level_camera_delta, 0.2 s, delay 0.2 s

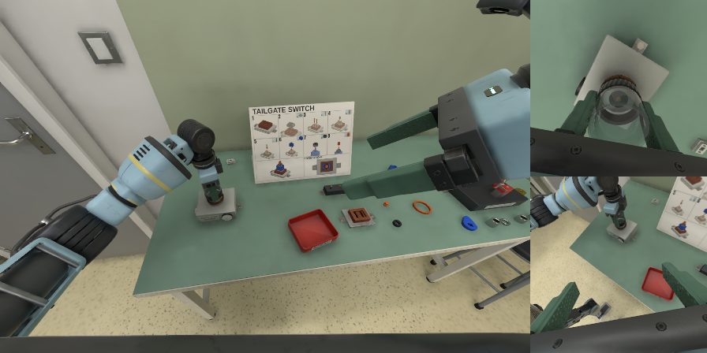R 131 148 177, -58 73 37, 57 4 82, 110. L -174 462 397, 0 100 -1, -41 1 91, 56. Base. Camera 564, 0 71 71, 100 0 0

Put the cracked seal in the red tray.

R488510512500500500496 L500491500500500500490 B500500500
